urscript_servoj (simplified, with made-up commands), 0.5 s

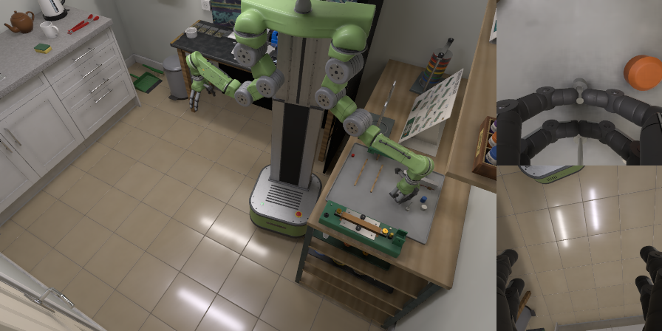R joints 101 -36 72 79 116 153 33, 21 -514 143, 0 0 -100, 95 -31 0, 126, tips 18 -74 147, 18 74 147, -18 74 147, -18 -74 147. L joints 66 -12 66 35 34 -107 -80, 253 589 23, 0 0 -100, -68 74 0, 2, tips 18 9 130, 18 -9 130, -18 -6 129, -18 6 129. Torso joints 786. Base. Camera 1246 241 1341, -57 -24 -79, -34 94 -4
right: servoj([1.7573, -0.6233, 1.2502, 1.3709, 2.0264, 2.6637, 0.5802])
right: rq_move(0)
right: set_thumb([0.018, -0.074, 0.147])
right: set_index([0.018, 0.074, 0.147])
right: set_middle([-0.018, 0.074, 0.147])
right: set_ring([-0.018, -0.074, 0.147])
left: servoj([1.1568, -0.2071, 1.1480, 0.6064, 0.6000, -1.8720, -1.3897])
left: rq_move(252)
left: set_thumb([0.018, 0.009, 0.130])
left: set_index([0.018, -0.009, 0.130])
left: set_middle([-0.018, -0.006, 0.129])
left: set_ring([-0.018, 0.006, 0.129])
set_torso([0.786])
set_base([0.000, 0.000, 0.0000])

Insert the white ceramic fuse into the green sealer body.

left: servoj([1.1575, -0.2243, 1.1892, 0.6120, 0.6210, -1.9143, -1.3692])
left: rq_move(255)
left: set_thumb([0.018, 0.005, 0.128])
left: set_index([0.018, -0.002, 0.127])
left: set_middle([-0.018, -0.002, 0.127])
left: set_ring([-0.018, 0.002, 0.127])
set_base([0.000, 0.000, 0.0004])
